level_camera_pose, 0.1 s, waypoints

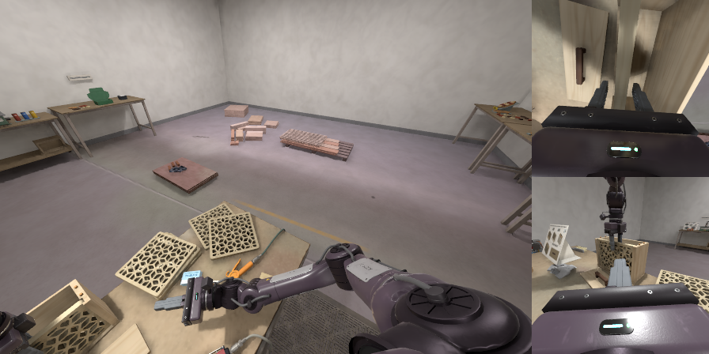R -307 604 210, -98 -4 -18, -17 -9 98, 0. L -633 660 129, 0 100 -1, -86 0 52, 44. Base. Camera 829, 0 57 82, 100 0 0
R423651303402496482483491598000 L342665282500600499414500552044 B500500500

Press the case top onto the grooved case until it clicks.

R423651302402496483483491598000 L342665282499600498414500552044
